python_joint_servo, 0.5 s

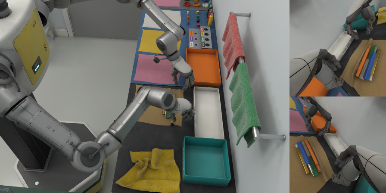R joints 46 28 -51 93 33 -66 33, 708 -53 53, 1 0 -100, 88 48 1, 32, tips 15 27 134, 25 75 135, 7 75 135, -11 75 131. L joints 71 49 -85 75 -102 32 -164, 716 144 54, 0 0 -100, -86 51 -1, 32, tips 15 -27 134, 25 -75 135, 7 -75 135, -11 -75 131. Torso joints 703. Base. Camera 608 -766 1036, -5 64 -77, 100 7 0
right.servo_j([0.799, 0.484, -0.889, 1.618, 0.576, -1.150, 0.579])
right.gripper.move(0.032)
right.move_thumb(0.015, 0.027, 0.134)
right.move_index(0.025, 0.075, 0.135)
right.move_middle(0.007, 0.075, 0.135)
right.move_ring(-0.011, 0.075, 0.131)
left.servo_j([1.233, 0.853, -1.485, 1.307, -1.781, 0.566, -2.854])
left.gripper.move(0.032)
left.move_thumb(0.015, -0.027, 0.134)
left.move_index(0.025, -0.075, 0.135)
left.move_middle(0.007, -0.075, 0.135)
left.move_ring(-0.011, -0.075, 0.131)
torso.move(0.703)
base.move(0.000, 0.000, 0.000)

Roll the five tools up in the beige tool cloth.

right.gripper.move(0.041)
right.move_thumb(0.013, 0.012, 0.136)
right.move_index(0.023, 0.090, 0.138)
right.move_middle(0.006, 0.057, 0.121)
right.move_ring(-0.011, 0.061, 0.124)
left.servo_j([1.232, 0.856, -1.485, 1.311, -1.784, 0.566, -2.851])
left.move_middle(0.007, -0.075, 0.136)
